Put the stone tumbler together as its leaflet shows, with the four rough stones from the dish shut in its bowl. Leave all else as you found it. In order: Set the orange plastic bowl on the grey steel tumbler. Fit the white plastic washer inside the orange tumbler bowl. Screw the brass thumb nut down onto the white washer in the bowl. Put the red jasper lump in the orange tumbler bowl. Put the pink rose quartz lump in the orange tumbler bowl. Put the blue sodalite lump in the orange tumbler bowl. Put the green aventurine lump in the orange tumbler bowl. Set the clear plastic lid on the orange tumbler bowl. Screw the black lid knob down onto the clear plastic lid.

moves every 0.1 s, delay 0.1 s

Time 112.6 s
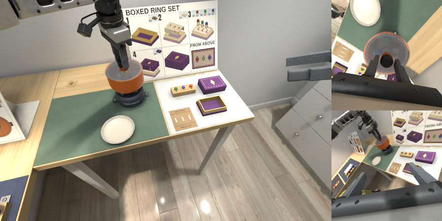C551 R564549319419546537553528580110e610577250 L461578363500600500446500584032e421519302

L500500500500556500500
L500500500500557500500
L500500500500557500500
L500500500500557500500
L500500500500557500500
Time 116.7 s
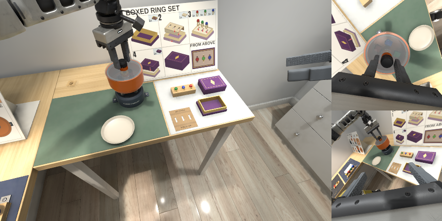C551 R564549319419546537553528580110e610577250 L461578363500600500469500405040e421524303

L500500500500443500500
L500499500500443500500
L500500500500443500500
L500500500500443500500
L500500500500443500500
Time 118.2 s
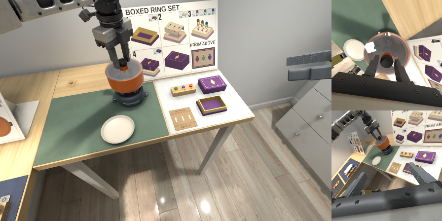C551 R564548319419546537553528580110e610577250 L461578363500600500542500591040e421521303

L500500500500443500500
L500500500500443500500
L500500500500447500500
L500500500500467500500
L500500500500488500500
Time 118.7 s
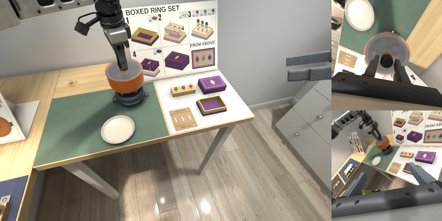C551 R564549319419546537553528580110e610577250 L461578363500600500439500579040e422519302

hold
L500500500
L500500500500504500460
L500500500500523500500
L500500500500544500500
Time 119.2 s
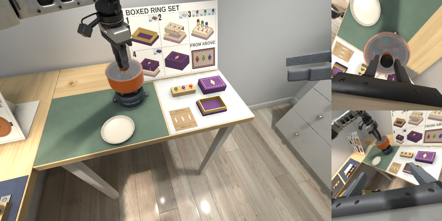C551 R564549319419546537553528580110e610577250 L461578363500600500437500578038e422519302

L500500500500554500500
L500500500500556500500
L500500500500557500500
L500500500500557500500
L500500500500557500500
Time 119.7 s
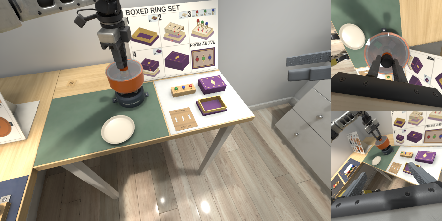C551 R564549319419546537553528580110e610577250 L461578363500600500524500597030e421520302

L500500500500557500500
L500500500500557500500
L500500500500557500500
L500500500500557500500
L500500501500557500500
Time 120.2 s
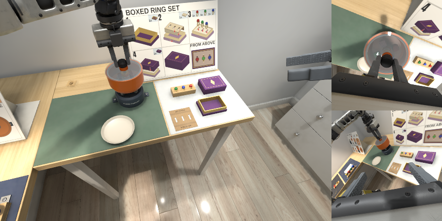C551 R564549319419546537553528580110e610577250 L461579363500600500596500528030e421522303

L500500501500557500500
L500500501500557500500
L500500501501557500500
L500500500501557500500
L500500500501557500500
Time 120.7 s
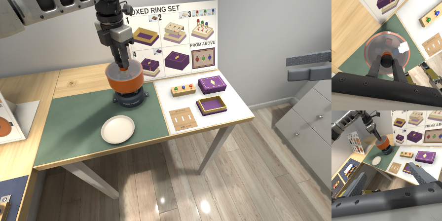C551 R564549319419546537553528580110e610577250 L460579363500600500573500431030e421523303

L501500500500557500500
L501500500500557500500e501498500
L501500500501557500500
L501500500501557500500
L501500500500557500500
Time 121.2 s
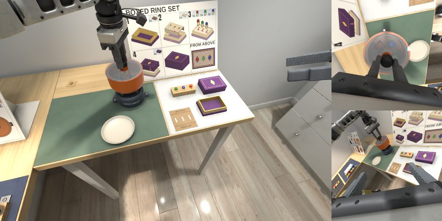C551 R564549319419546537553528580110e610577249 L460579363500600500477500403030e421523302

L501500500500557500500
L501500500500557500500
L500500500500557500500
L500500500500557500500
L500500499500557500500
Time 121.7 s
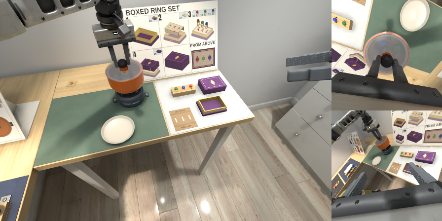C551 R564549319419546537553528580110e610577250 L461579363500600500404500470030e421524303

L500500499500553500500
L500500499500534500500
L500500500500513500500
hold
hold
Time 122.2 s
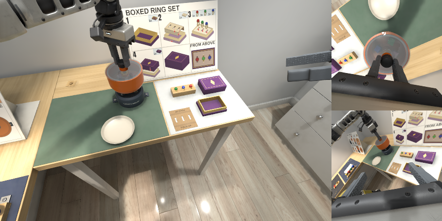C551 R564549319419546537553528580110e610577249 L461579363500600500409500541030e421524303

L500500500500477500510
L500500500500454500500
L500500500500444500500
L500500500500443500500
L500500500500443500500e500495499
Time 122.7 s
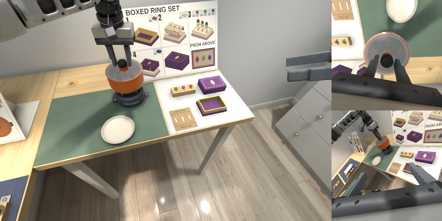C551 R564549319419546537553528580110e610577250 L461579363500600500401500489040e421524303

L500500500500443500500
L500499500500443499500
L500499500500443499500
L500500500500443500500
L500501500500443500500
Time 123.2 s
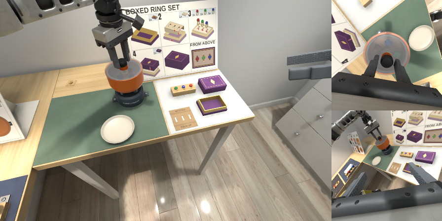C551 R564548319419546537553528580110e610577250 L461578363500600500459500409040e421522302

L500500500500443500500
L499500500500443500500
L500500500500443500500
L500500500500443500500
L500500500500444500500
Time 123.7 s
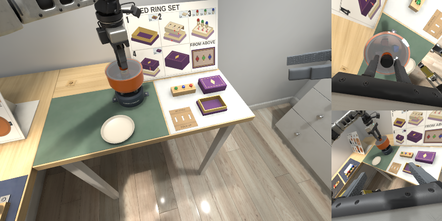C551 R564548319419546537553528580110e610577250 L460578363500600500559500419040e421522302

L500500500500444500500
L500500500500443500500
L500500500500443500500
L500500500500443500500
L500500500500443500500
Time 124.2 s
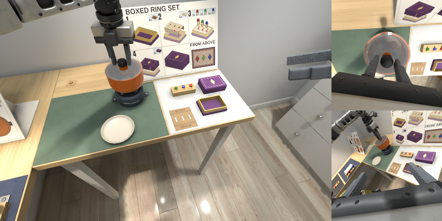C551 R564548319419546537553528580110e610577250 L460578363500600500600500509040e421521303

L500500500500443500500
L501500499500443500500e500494499
L501500500500443500500
L500500500500444500500
L500500500500444499500
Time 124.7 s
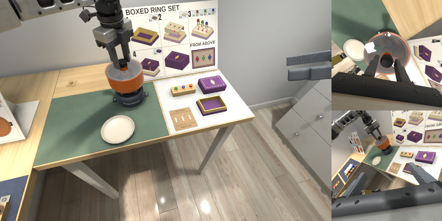C551 R564549319419546537553528580110e610577250 L461578363500600500532500595040e422520303

L499500500500443500500
L499500500500443500500
L500500500500447500500
L501500500500466500500
hold
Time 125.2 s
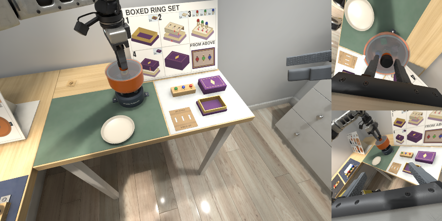C551 R564549319419546537553528580110e610577250 L460578363500600500445500583040e421519302

L500500500
hold
hold
hold
L500500500500522500460
L500500500500544500500
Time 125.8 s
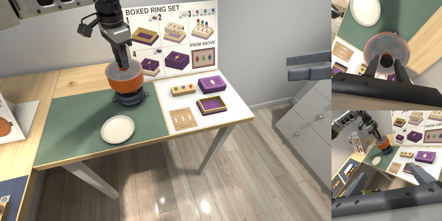C551 R564549319419546537553528580110e610577250 L461578363500600500445500584030e421519302

L500500500500554500500
L500500500500555500500
L500500500500555500500
L500500500500555500500
L500500500500555500500
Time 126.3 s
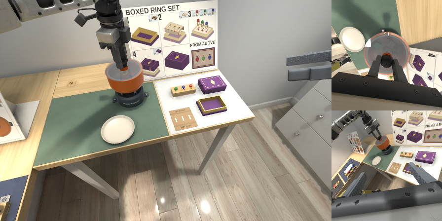C551 R564549319419546537553528580110e610577250 L461578363500600500541500591030e421521302

L500500500500555500500
L500500500500555500500
L500500500500555500500
L500500500500555500500
L500500500500555500500
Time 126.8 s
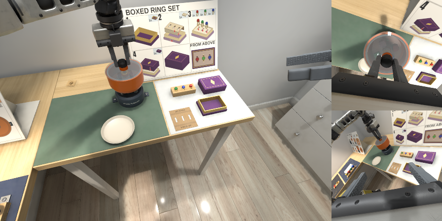C551 R564549319419546537553528580110e610577250 L461578363500600500597500524030e421522303

L500500500500555500500
L500500500500555500500
L500500500500555500500
L500500500500555500500e500499500
L500500500500555500500
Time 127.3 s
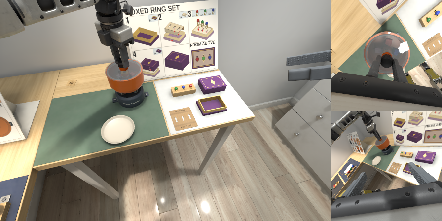C551 R564549319419546537553528580110e610577250 L460579363500600500573500431030e421523303

L500500500500555500500
L500500500500555500500
L500500500500555500500
L500500500500556500500
L500500500500557500500
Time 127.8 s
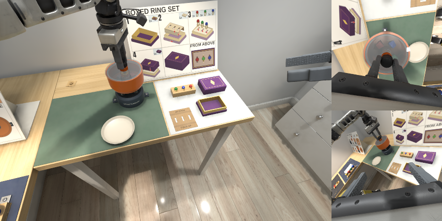C551 R564549319419546537553528580110e609577249 L460579363500600500472500404032e421524303

L500500500500557500500
L501500500500556500500
L500500500500556500500
L500500500500553500500
L500500500500534500500
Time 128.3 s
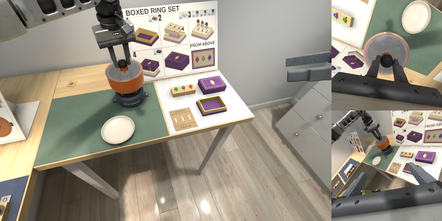C551 R564549319419546537553528580110e609577249 L461579363500600500407500463032e421524303

L500500500500514500500
hold
hold
L500500500500501500540
L500500500500501500540
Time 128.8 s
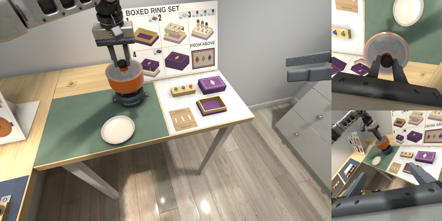C551 R564549319419546537553528580110e609577249 L460579363500600500402500481031e421525303

L500500500500501500540
L500500500500501500538
hold
hold
L500498500
L500487500501500500500
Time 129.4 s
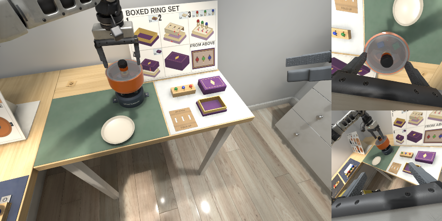C551 R564549319419546537553528580110e609577249 L460579363500600500402500483100e421524303

L498475500503500500500
L489470498508500502500
L479474495514500503500
L472479493517500504500e459484478
L468484492517500504500e459489475
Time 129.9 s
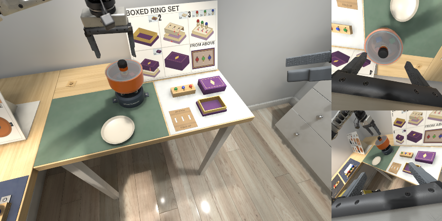C551 R564549319419546537553528580110e609577249 L456568362497599512402499483100e413519299

L467487491517500504500
L466490491517500504500
L465491491518500504500
L465492490517500504500
L465494490517500504500
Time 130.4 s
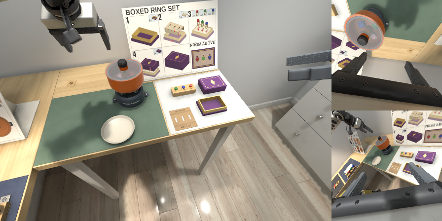C551 R564549319419546537553528580110e610577250 L438561357490590543402497482100e392516284

L465495490517500504500
L466496490517500504500
L467498490516500504500
L474501492513500503500
L482502494509500502500
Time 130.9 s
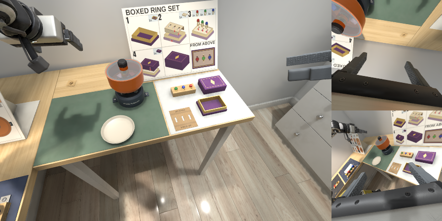C551 R564549319419546537553528580110e610577250 L420558351483571568402495481100e378521264

L492501497505500501500
L498501499
hold
hold
hold
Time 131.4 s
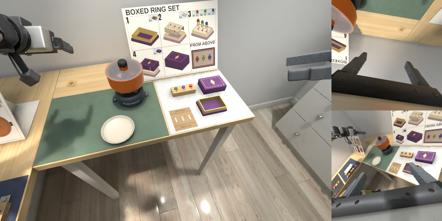C551 R564549319419546537553528580110e610577250 L416559350482564575402495481100e375524257

hold
hold
hold
hold
hold
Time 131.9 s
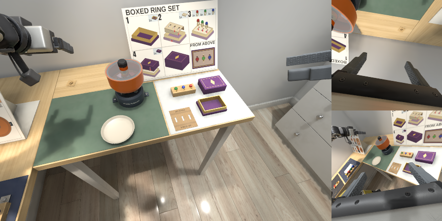C551 R564549319419546537553528580110e610577250 L416559350482564574402495481100e375524257

hold
hold
hold
hold
hold
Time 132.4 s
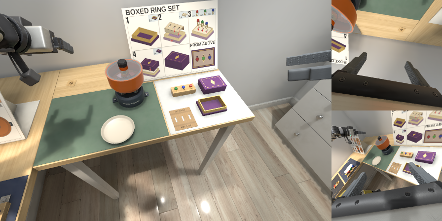C551 R564549319419546537553528580110e610577250 L416559350482564574402495481100e375524257

done
